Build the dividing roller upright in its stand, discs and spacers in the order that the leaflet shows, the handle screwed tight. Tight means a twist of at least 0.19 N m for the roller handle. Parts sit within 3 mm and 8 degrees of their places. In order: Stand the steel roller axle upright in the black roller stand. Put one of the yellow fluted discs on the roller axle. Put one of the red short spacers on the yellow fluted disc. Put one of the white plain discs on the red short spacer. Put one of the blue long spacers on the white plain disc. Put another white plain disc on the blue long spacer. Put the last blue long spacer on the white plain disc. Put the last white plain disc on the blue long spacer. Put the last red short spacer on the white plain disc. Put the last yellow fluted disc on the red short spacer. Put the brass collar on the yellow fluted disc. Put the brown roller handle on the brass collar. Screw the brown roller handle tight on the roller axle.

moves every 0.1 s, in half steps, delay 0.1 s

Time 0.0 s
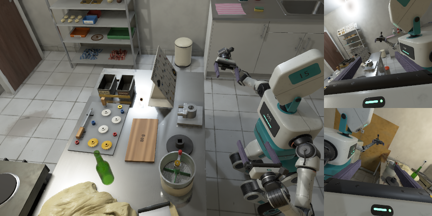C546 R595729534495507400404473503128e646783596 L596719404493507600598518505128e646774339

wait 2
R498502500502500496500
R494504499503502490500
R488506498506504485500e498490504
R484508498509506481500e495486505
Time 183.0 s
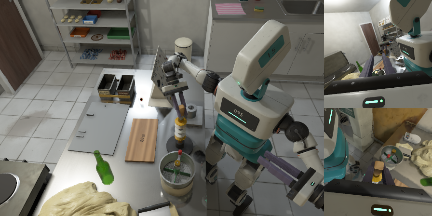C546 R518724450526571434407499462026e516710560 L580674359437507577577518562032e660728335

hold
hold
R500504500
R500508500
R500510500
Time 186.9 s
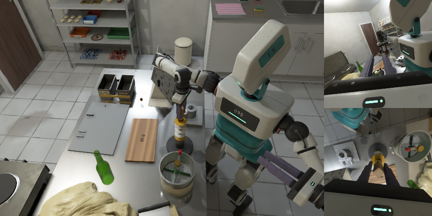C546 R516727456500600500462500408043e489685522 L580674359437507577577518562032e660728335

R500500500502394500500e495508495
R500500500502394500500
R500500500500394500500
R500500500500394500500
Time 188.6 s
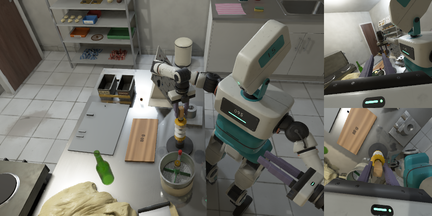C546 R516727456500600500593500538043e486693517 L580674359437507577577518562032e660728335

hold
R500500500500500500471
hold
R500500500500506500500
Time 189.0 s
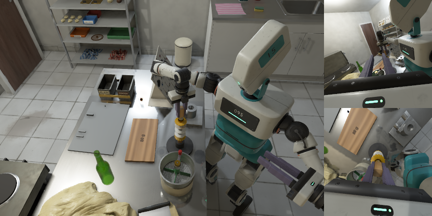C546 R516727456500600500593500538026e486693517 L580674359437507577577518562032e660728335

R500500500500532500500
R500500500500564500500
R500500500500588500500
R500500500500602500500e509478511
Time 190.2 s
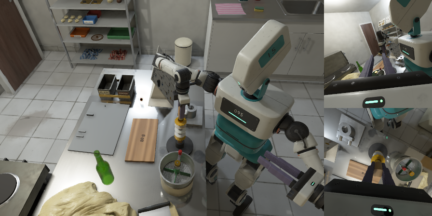C546 R516727456500600500507500400026e489686521 L580674359437507577577518562032e660728335

R500500500500610500500
R500500502500612500500
R500500500500612500500e507486507
R500500500500610500500
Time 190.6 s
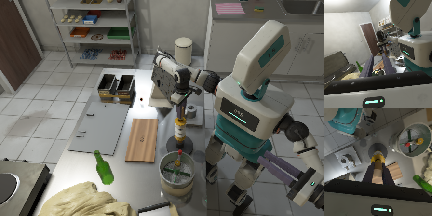C546 R516727456500600500431500428026e491683523 L580674359437507577577518562032e660728335

R500500500500610500500
R500500500500610500500
R500500500500610500500e507486505
R500500500500610500500
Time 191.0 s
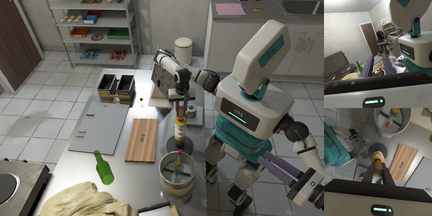C546 R516727456500600500400500503026e492681524 L580674359437507577577518562032e660728335

R500500500500610500500
R500500500500610500500e507486505
R500500500500612500500
R500500500500612500500
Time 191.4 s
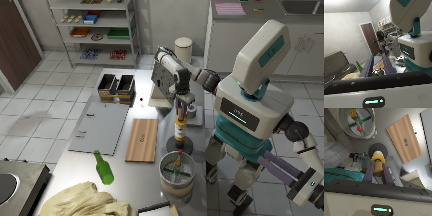C546 R515727456500600500435500576026e493678525 L580674359437507577577518562032e660728335

R500500500500610500500
R500500500500610500500e509486505
R500500500500610500500
R500500500500608500500
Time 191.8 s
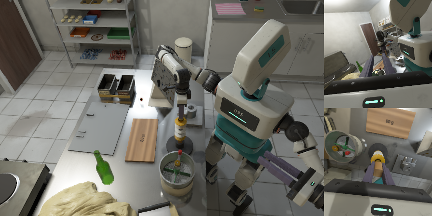C546 R515728456500600500514500599026e495676526 L580674359437507577577518562032e660728335

R500500500500596500500e510486503
R500500500500578500500
R500500500500546500500
hold
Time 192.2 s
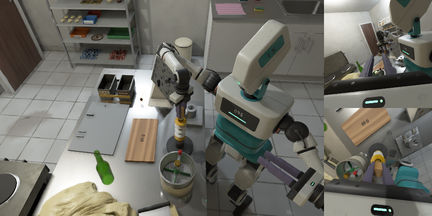C546 R516728456500600500575500566026e497673527 L580674359437507577577518562032e660728335

R500500500
hold
R500500500500500500517
hold
hold
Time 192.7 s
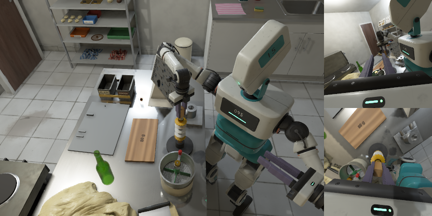C546 R516728456500600500580500560026e497673528 L580674359437507577577518562032e660728335

hold
R500500500500494502500
R500500500500470502500
R500500500500442500500
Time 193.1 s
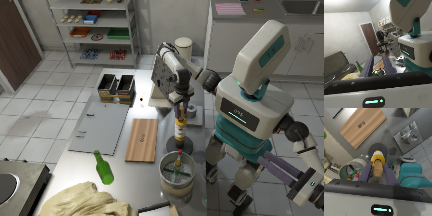C546 R516728456500600500579500562043e497673527 L580674359437507577577518562032e660728335

R500502500500416500500
R500500500500398500500e494508497
R500500500502392500500
R500500500502390500500
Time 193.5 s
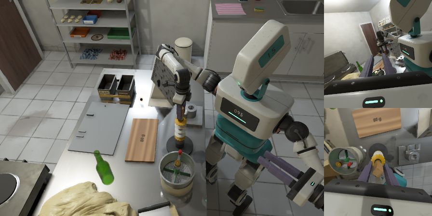C546 R515728456500600500531500595043e495675527 L580674359437507577577518562032e660728335

R500500500500390500500
R500500502500390500500e496510499
R500500500500390500500
R500500500500390500500
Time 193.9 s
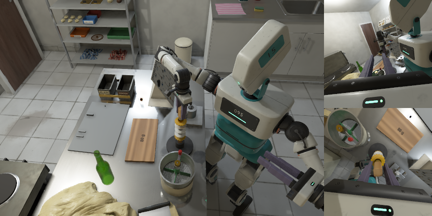C546 R515728456500600500450500587043e494678525 L580674359437507577577518562032e660728335

R500502500500390500500
R500500500500390500500e495508495
R500500500500390500500
R500500500500388500500
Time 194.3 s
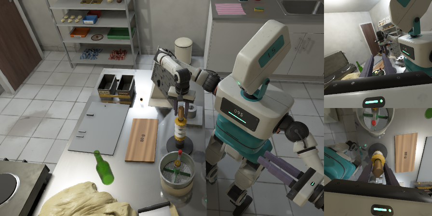C546 R515728456500600500402500522043e492680524 L580674359437507577577518562032e660728335

R500500500502388500500e495508493
R500500500502390500500
R502500500500390500500
R500500500500390500500e495510495
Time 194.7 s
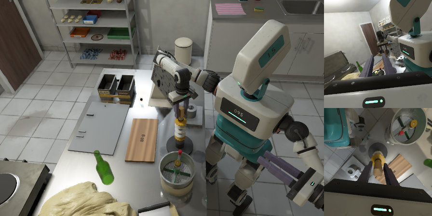C546 R516728456500600500419500441043e491683523 L580674359437507577577518562032e660728335

R498500500500390500500
R500500500502390500500
R500502500502390500500e495510493
R500500500500392500500
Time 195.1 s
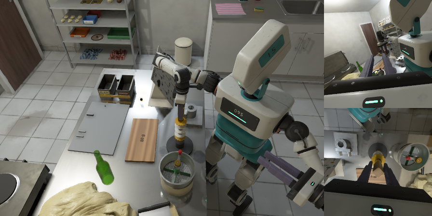C546 R516728456500600500489500401043e489685522 L580674359437507577577518562032e660728335

R500500500500408500500
R500500500500428500500
R500500500502458500500
hold
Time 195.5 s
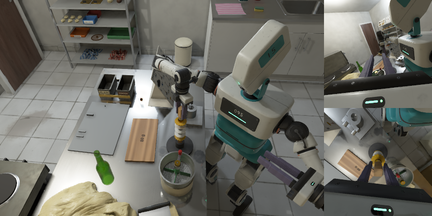C546 R516728456500600500555500417043e489688521 L580674359437507577577518562032e660728335

R500500500500498500500
R500500500500500500460
R500500500500502500460
R500500500500502500460
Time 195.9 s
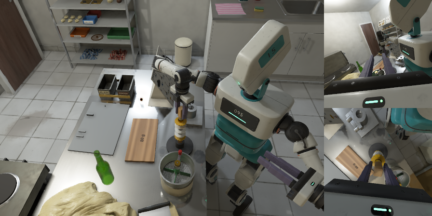C546 R516728456500600500561500421043e488688520 L580674359437507577577518562032e660728335

hold
R500500500500500500465
hold
R500500500500502500500
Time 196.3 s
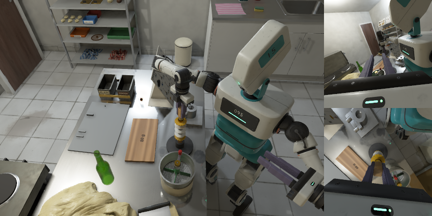C546 R516728456500600500560500420026e488688520 L580674359437507577577518562032e660728335

R500500500500518500500e503492504
R500500500500538500500
R500500500500568500500
R500500500500594500500
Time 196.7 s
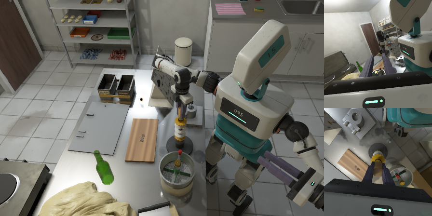C546 R516728456500600500548500412026e489687521 L580674359437507577577518562032e660728335

R500500500500606500500e507486511
R500500500500608500500
R500500500500608500500
R500500500500608500500
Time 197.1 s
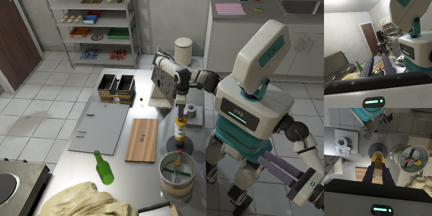C546 R516728456500600500475500403026e490684522 L580674359437507577577518562032e660728335

R500500500500608500500e507488509
R500500500498608500500
R500500500500608500500
R500500500500608500500
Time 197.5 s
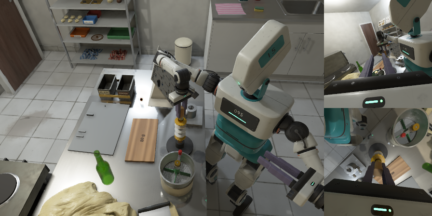C546 R516728456500600500412500452026e491682523 L580674359437507577577518562032e660728335

R500500500500608502500e507486507
R500500500500608502500
R500500500500608500500
R500500500500608500500e507488507
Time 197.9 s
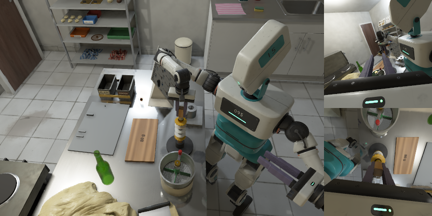C546 R516728456500600500405500532026e492680524 L580674359437507577577518562032e660728335

R500500500500608502500
R500500500500608502500
R498500500500608500500e507488505
R498500500500608500500
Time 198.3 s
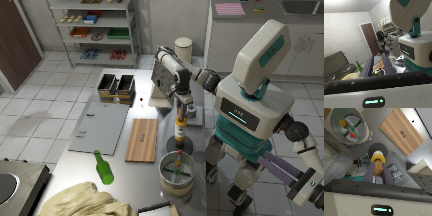C546 R516728456500600500458500591026e494678526 L580674359437507577577518562032e660728335

R500500500500608502500
R500500500500608502500e509486505
R500500500500608500500
R500500500500602500500
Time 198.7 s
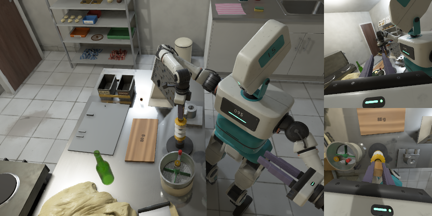C546 R516728456500600500538500593026e495675527 L580674359437507577577518562032e660728335

R500500500500580500500
R500500500500554500500
R500500500500528500500e506490503
hold
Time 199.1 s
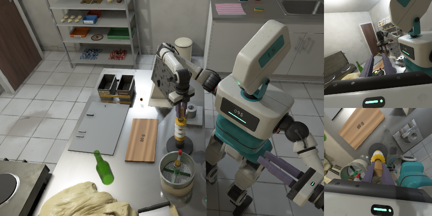C546 R516728456500600500584500554026e496674527 L580674359437507577577518562032e660728335

hold
hold
R500500502500500500517
hold
hold
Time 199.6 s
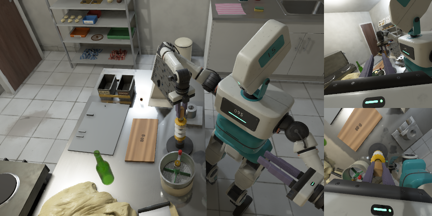C546 R516728456500600500586500551026e497673528 L580674359437507577577518562032e660728335

hold
hold
hold
R500500498500484500500
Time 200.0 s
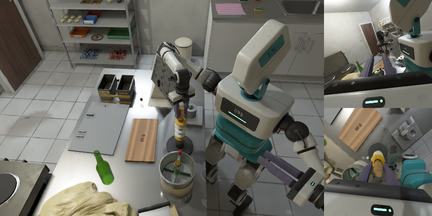C546 R516728456500600500586500551043e497673528 L580674359437507577577518562032e660728335

R500500500500456500500
R498500500502428500500
R498500500500406500500
R500500500500394500500
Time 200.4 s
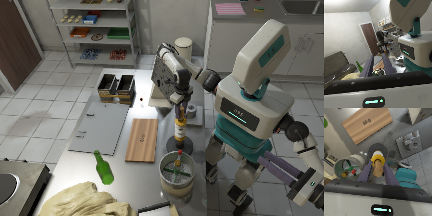C546 R515728456500600500559500581043e496674527 L580674359437507577577518562032e660728335

R502500500500390500500e494508497
R502500498500388500500
R500500500500388500500
R498502500500390500500
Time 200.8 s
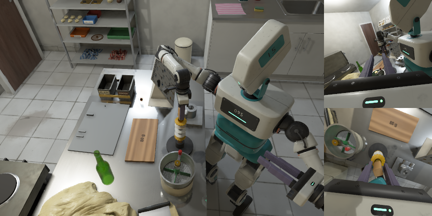C546 R516728456500600500480500598043e494676526 L580674359437507577577518562032e660728335

R500502500500390500500e496508498
R500500500500390500500
R500498500500390500500
R500500500500390500500
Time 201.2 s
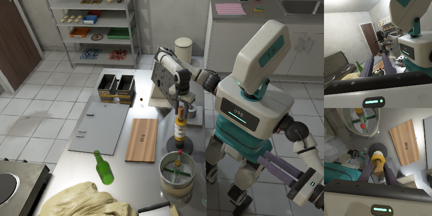C546 R516728456500600500414500551043e493679525 L580674359437507577577518562032e660728335

R500500500500390500500e496506498
R500500500500390500500
R500500500500390500500
R500502500500390500500
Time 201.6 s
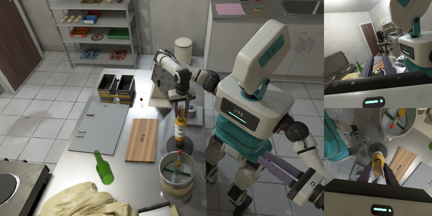C546 R516728456500600500405500470043e492681524 L580674359437507577577518562032e660728335

R500500500500390500500e495512495
R500500500502390500500
R500500500502390500500e495508493
R500500500500390500500
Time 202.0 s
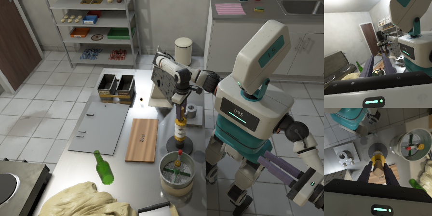C546 R516728456500600500458500409043e490684522 L580674359437507577577518562032e660728335

R500500500500390500500
R500500500500398500500e495510493
R500500500502414500500
R500500500502442500500
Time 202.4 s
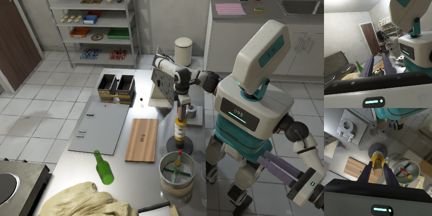C546 R516728456500600500535500406043e489687521 L580674359437507577577518562032e660728335

R500500500500474500500
hold
hold
R500500500500502500460
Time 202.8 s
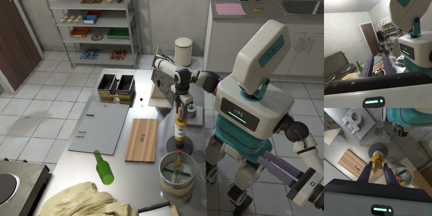C546 R516728456500600500552500414043e489688521 L580674359437507577577518562032e660728335

R500500500500502500460
R500500500500500500460
hold
R500500500500500500474
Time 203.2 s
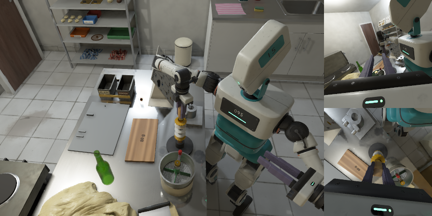C546 R516728456500600500551500414026e489688521 L580674359437507577577518562032e660728335

hold
R500500500500516500500
R500500500500544500500e503492504
R500500500500572500500
R500500500500594500500
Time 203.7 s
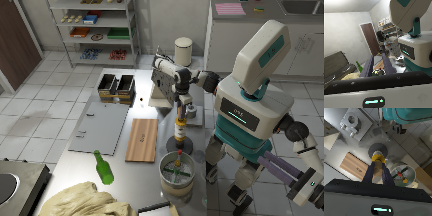C546 R516728456500600500537500407026e489687521 L580674359437507577577518562032e660728335

R500500500500606500500e507484507
R500500500500610500500
R500500500500610500500
R500500500500610500500
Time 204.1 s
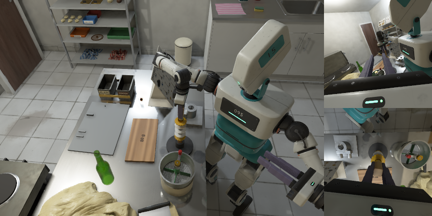C546 R516728456500600500463500407026e490684522 L580674359437507577577518562032e660728335

R500500500498610500500e509488509
R500500500498612500500
R500500500500612500500
R500500500500610500500
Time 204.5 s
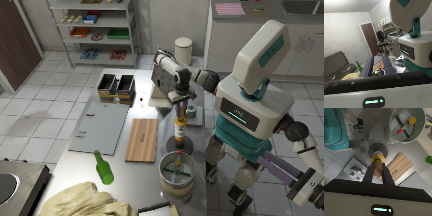C546 R516728456500600500406500466026e491682524 L580674359437507577577518562032e660728335

R500502500498610502500e509488509
R500502500500610502500
R498500500500610500500
R498500500500610500500e507488507
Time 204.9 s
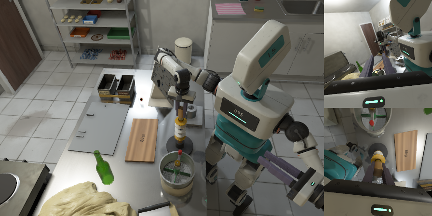C546 R516728456500600500412500547026e493680525 L580674359437507577577518562032e660728335

R500500500500610502500
R500500500500610502500
R500500500500612502500e509486505
R500500500500612502500
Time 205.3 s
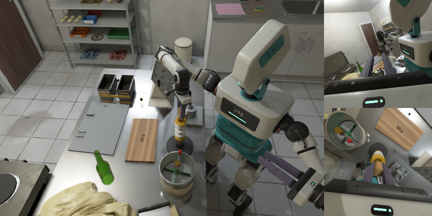C546 R516728456501600500475500597026e494677526 L580674359437507577577518562032e660728335

R500500500500610502500
R498500500500610502500
R498500500500600500500e509484505
R500500500500584500500
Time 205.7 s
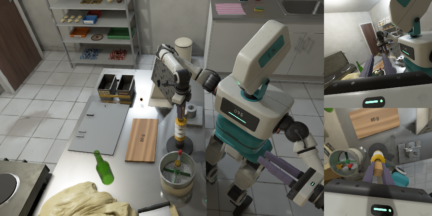C546 R516728456500600500556500583026e495675527 L580674359437507577577518562032e660728335

R500500500500558502500
R500500500502526500500
hold
R500500502
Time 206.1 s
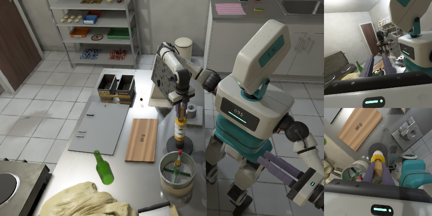C546 R516728456500600500586500551026e497673527 L580674359437507577577518562032e660728335

hold
R500500502500500500517
hold
hold
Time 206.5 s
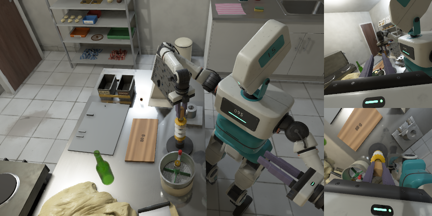C546 R516728456500600499586500551026e497673528 L580674359437507577577518562032e660728335

hold
hold
hold
R500500500500484500500
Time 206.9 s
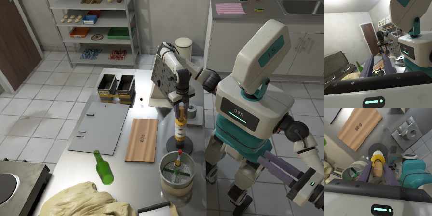C546 R516728456500600500586500551043e497673528 L580674359437507577577518562032e660728335

R500500500500456500500
R500500500500428500500
R500500500500406500500e496506498
R500500500500394502500
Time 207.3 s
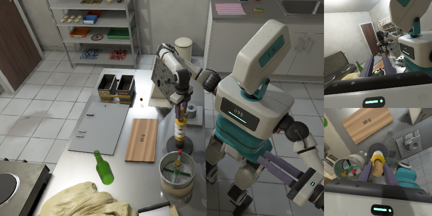C546 R516728456500600500559500581043e496675527 L580674359437507577577518562032e660728335

R500500500500390502500
R500502500500390500500
R500502498500390500500
R500500500500390500500e497506496
